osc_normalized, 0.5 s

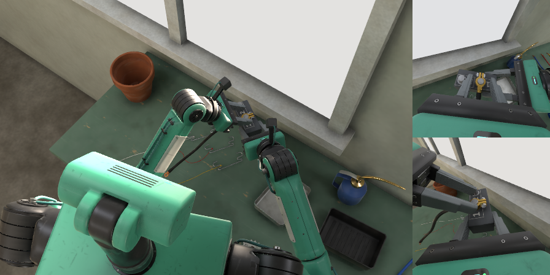R 563 -144 237, 74 46 -50, 53 -85 0, 50. L 577 -119 284, 41 -64 -65, -84 -54 1, 41. Base. Camera -120 -200 1409, 47 13 -87, 21 -98 -4

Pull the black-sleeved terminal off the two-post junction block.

[0.000, 0.000, 0.000, 0.000, 0.000, 0.000, 0.27, 0.019, -0.039, -0.077, 0.000, 0.000, 0.000, 0.25, 0.000, 0.000, 0.000]
